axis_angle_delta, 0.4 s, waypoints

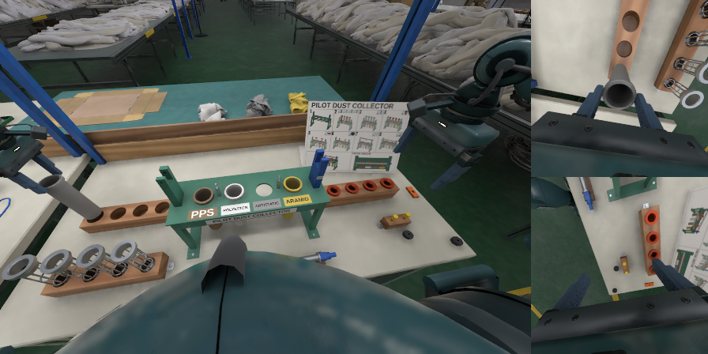R 338 -408 329, -1 0 -100, 100 0 -1, 110. L 520 526 245, 0 0 -100, -100 0 0, 56. Base. Head -10 48. Camera 107 -13 615, 66 -11 -75, -17 -99 0

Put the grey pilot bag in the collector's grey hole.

right position: 0.0 0.0 0.0
left position: 0.0 -14.0 7.8; rotation: -0.71 0.66 -0.23 0.1; gripper: 4.8
